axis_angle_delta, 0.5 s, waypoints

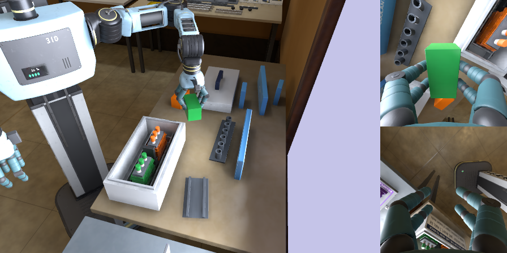R 362 -200 190, 0 0 -100, -100 6 0, 41, tips 19 -29 131, 19 29 131, -19 29 131, -19 -29 131. L 377 380 170, 0 0 -100, -43 -90 0, 42, tips 19 28 130, 19 -30 131, -19 -30 131, -19 29 131. Base. Camera 984 -86 735, -60 45 -66, 60 80 0

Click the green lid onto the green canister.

right position: 0.0 -0.1 0.0; index: 0.0 0.0 0.0; middle: 0.0 0.0 0.0; ring: 0.0 0.0 0.0
left position: 5.7 -19.3 1.8; rotation: 0.01 0.00 -1.00 20.7; gripper: 2.7; thumb: 0.0 -3.3 -1.4; index: 0.0 5.0 -2.9; middle: 0.0 5.0 -3.0; ring: 0.0 -4.8 -2.8
base: 0.0 0.0 0.0
